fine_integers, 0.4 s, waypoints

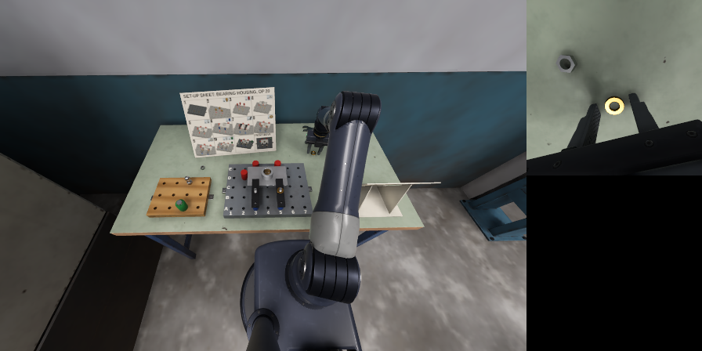R 627 -126 13, 1 0 -100, -19 -98 0, 44. Base. Head -1 55. Camera 13 151 695, 57 -1 -82, -2 -100 0
62736,-12574,1282,-31265,2959,-78,4383,0,0,0,-228,9665

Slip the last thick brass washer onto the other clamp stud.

62749,-12576,1284,-31311,2835,-207,35,-3,12,-3,-225,9665
